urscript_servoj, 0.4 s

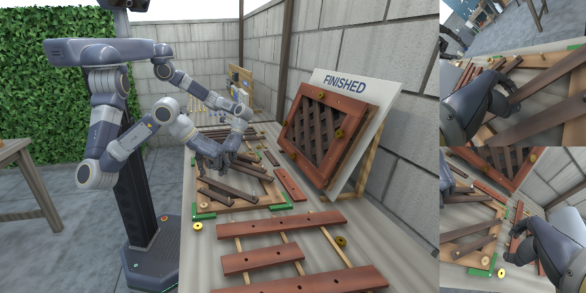R joints 78 38 -67 118 43 -89 3, 439 -286 172, 0 1 -100, 99 17 0, 41, tips 15 19 125, 24 74 125, 6 75 125, -10 40 66, -22 39 59. L joints 18 54 -76 70 87 -75 -74, 442 -27 52, 3 -2 -100, 43 90 -1, 26, tips 15 -26 124, 24 -67 125, 6 -67 125, -10 -42 56, -22 -42 51. Torso joints 633. Base. Camera 599 -843 536, -21 88 -43, 98 21 -4
servoj([1.3547, 0.6649, -1.1613, 2.0589, 0.7419, -1.5448, 0.0514]) # right
rq_move(147) # right
set_thumb([0.015, 0.019, 0.125]) # right
set_index([0.024, 0.074, 0.125]) # right
set_middle([0.006, 0.075, 0.125]) # right
set_ring([-0.010, 0.040, 0.066]) # right
set_little([-0.022, 0.039, 0.059]) # right
servoj([0.3221, 0.9396, -1.3181, 1.2138, 1.5106, -1.3015, -1.2997]) # left
rq_move(187) # left
set_thumb([0.015, -0.026, 0.124]) # left
set_index([0.024, -0.067, 0.125]) # left
set_middle([0.006, -0.067, 0.125]) # left
set_ring([-0.010, -0.042, 0.056]) # left
set_little([-0.022, -0.042, 0.051]) # left
set_torso([0.633])
set_base([0.000, 0.000, 0.0000])

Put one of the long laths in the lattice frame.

set_thumb([0.015, 0.020, 0.125]) # right
set_middle([0.006, 0.074, 0.126]) # right
set_ring([-0.010, 0.041, 0.066]) # right
set_little([-0.021, 0.039, 0.059]) # right
servoj([0.3179, 0.9294, -1.3196, 1.2025, 1.5035, -1.2913, -1.3101]) # left
rq_move(227) # left
set_thumb([0.017, -0.037, 0.122]) # left
set_index([0.023, -0.061, 0.124]) # left
set_middle([0.006, -0.061, 0.123]) # left
set_ring([-0.011, -0.043, 0.056]) # left
set_little([-0.021, -0.041, 0.052]) # left
set_base([0.000, 0.000, 0.0002])
